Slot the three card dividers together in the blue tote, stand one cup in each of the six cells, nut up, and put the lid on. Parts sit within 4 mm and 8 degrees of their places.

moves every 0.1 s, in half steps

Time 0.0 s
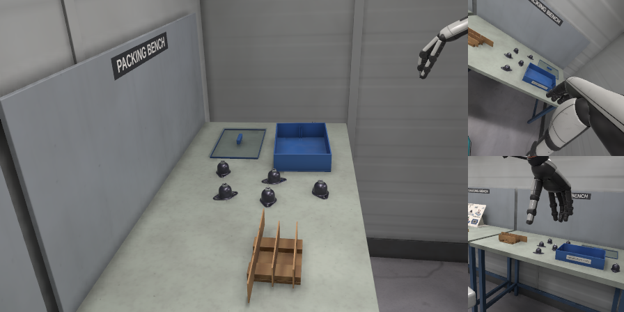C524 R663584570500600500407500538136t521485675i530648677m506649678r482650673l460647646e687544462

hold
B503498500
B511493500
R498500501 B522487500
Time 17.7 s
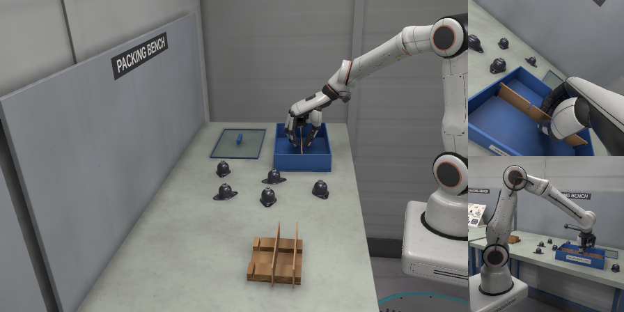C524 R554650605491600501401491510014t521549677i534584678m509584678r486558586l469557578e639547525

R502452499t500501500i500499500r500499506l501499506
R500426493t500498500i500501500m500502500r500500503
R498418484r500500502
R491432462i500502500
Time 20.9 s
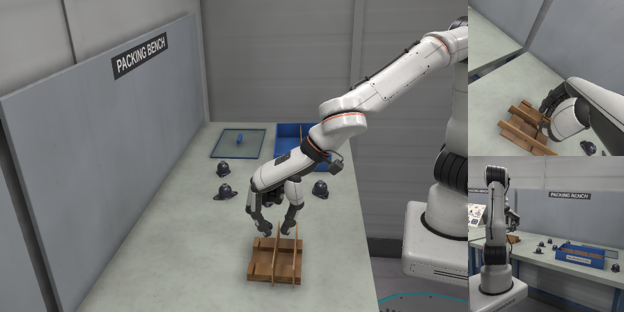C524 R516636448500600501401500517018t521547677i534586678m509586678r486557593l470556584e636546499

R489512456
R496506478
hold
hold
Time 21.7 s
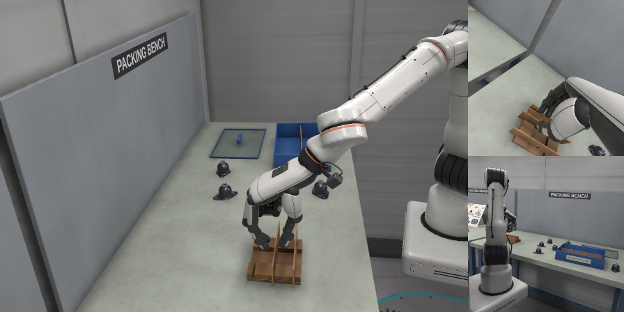C524 R514638442500600501401500517018t521547677i534586678m509586678r486557593l470556584e632547496

R501520502
R501534502
R501540502
R501536502
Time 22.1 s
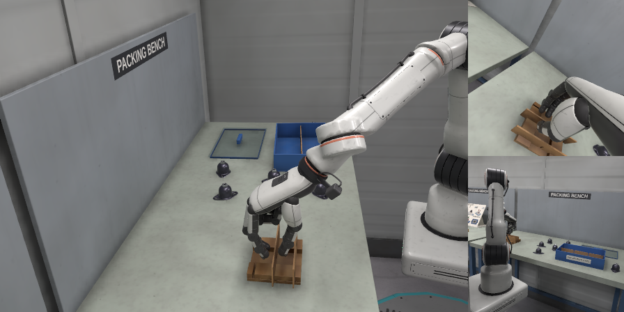C524 R514644442500600501401500516018t521547677i534586678m509586678r486557593l470556584e630547495

R501526502t500502500i500499500m500499500
R501516502t500507500i500495500m500494500
R501508502i500495500
Rt500506500i500494500m500494500
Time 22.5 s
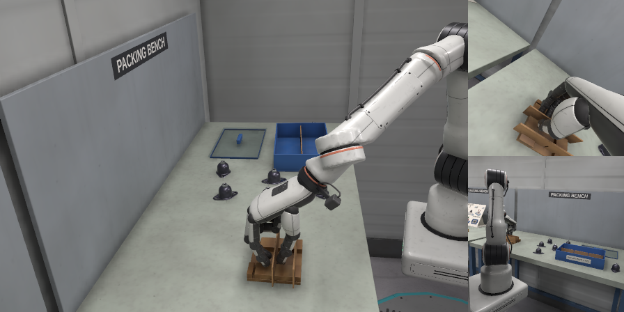C524 R514649442500600501401500516010t521551677i534583678m509582678r486557593l470556584e629547494

Rt500506500i500494500m500494500
Rt500506500i500494500m500494500
Rt500502499i500498499m500498499
Rt501508496i499497498m499497497r500500499l500500499
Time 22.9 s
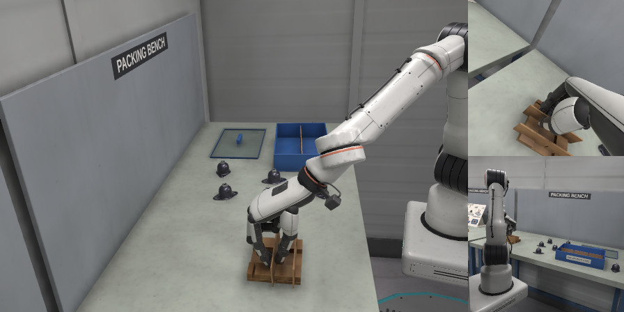C524 R514649442500600501401500516000t521555678i534577679m509577679r486557593l470556584e629547494

Rt502515494i498495497m499494496r500500496l501500496
Rt502518493i498493497m499492496
Rt502517494r500500496l501501496
Rr500500496l501501496
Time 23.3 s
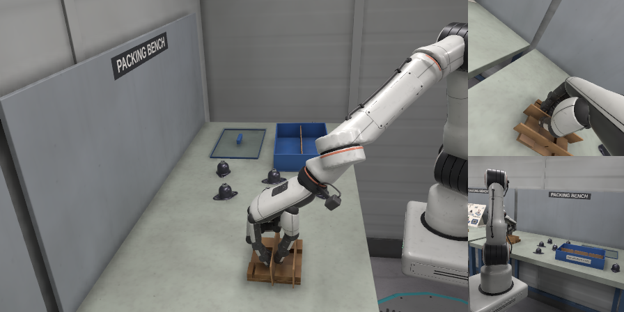C524 R514649442500600501401500516000t521557676i533577677m509577678r486557589l470556580e629547494

Rr500500496
Rr500501496l500501497
Rr500501496l500501497
hold
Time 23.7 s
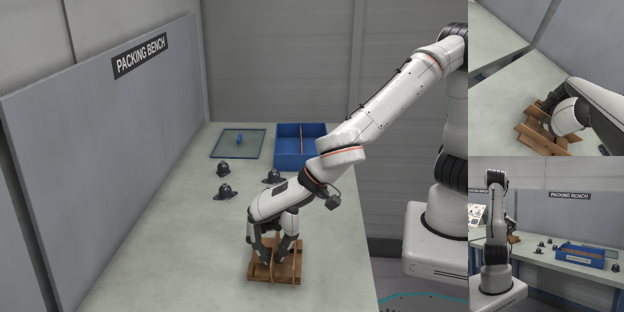C524 R514649442500600501401500516000t521557676i533577677m509577678r486558584l470557576e629547494

R502498503r499501497l500501497
hold
Rr499502498l500501498
hold
hold
